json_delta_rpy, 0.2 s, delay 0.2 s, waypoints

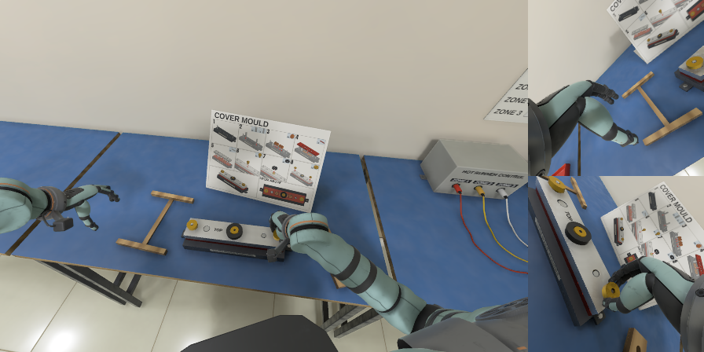R 371 -148 78, 2 2 -100, 100 6 2, 25, tips 10 19 104, 20 56 105, 6 57 106. L 500 275 171, 1 -7 -100, -92 39 -4, 70, tips 13 2 104, 20 -81 105, 5 -81 106. Base. Head -16 45. Camera 98 -20 649, 64 -19 -74, -27 -96 2

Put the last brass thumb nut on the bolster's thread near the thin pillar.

{"right": {"position": {"x": -0.6, "y": -0.5, "z": -0.4}, "rotation": {"roll": -0.2, "pitch": 0.0, "yaw": -0.1}, "grip": 0.35, "thumb": {"thumb_x": 1.1, "thumb_y": -2.3, "thumb_z": 0.1}, "index": {"index_x": 0.1, "index_y": 2.6, "index_z": 0.2}, "middle": {"middle_x": 0.0, "middle_y": 1.0, "middle_z": 0.0}}, "left": {"position": {"x": -0.1, "y": -1.4, "z": 0.5}, "rotation": {"roll": -0.3, "pitch": 0.3, "yaw": 0.1}, "thumb": {"thumb_x": -0.1, "thumb_y": 0.0, "thumb_z": 0.0}, "index": {"index_x": -0.1, "index_y": 0.2, "index_z": -0.1}, "middle": {"middle_x": -0.1, "middle_y": -0.2, "middle_z": -0.1}}, "base": {"forward": -0.4, "left": 0.1, "turn_left": 0.0}, "head": {"pan": 0.5, "tilt": -0.5}}
